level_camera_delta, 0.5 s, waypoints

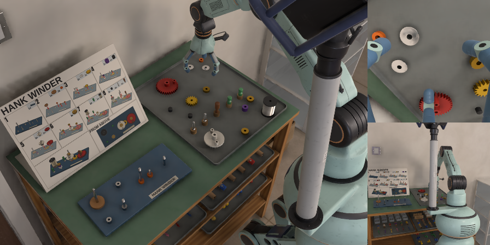R 72 1109 1230, 0 100 0, -18 0 -98, 101, tips 0 -63 147, 49 28 147, -49 28 147. Base. Camera 1162, 0 76 65, 100 0 0

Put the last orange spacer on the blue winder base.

R500500515500530500460t500517500i481489488m521488486
